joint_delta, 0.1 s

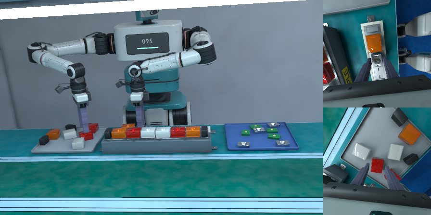R joints 91 65 -102 120 -95 80 -61, 385 -286 58, 0 0 -100, -90 -43 0, 56. L joints 88 6 -101 103 85 -79 4, 346 -38 39, 1 0 -100, -100 5 -1, 41. Torso joints 296. Base. Camera 1877 176 659, -94 -7 -33, -5 100 -7

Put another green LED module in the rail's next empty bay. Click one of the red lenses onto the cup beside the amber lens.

L505501505503505495501507 B500500500
